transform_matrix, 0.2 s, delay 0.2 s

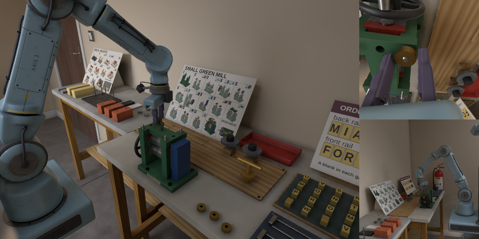R 485 -83 1032, 0 2 -100, 93 37 0, 32. Base. Camera 0 -670 1369, 64 64 -42, 71 -71 -1
matrix: -0.371 0.929 -0.003 0.485 0.929 0.371 0.018 -0.083 0.018 0.004 -1.000 1.032; gripper: 0.032
base: 0.000 0.000 0.000

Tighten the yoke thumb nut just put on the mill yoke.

matrix: -0.955 0.295 -0.003 0.475 0.295 0.955 0.019 -0.074 0.008 0.017 -1.000 1.032
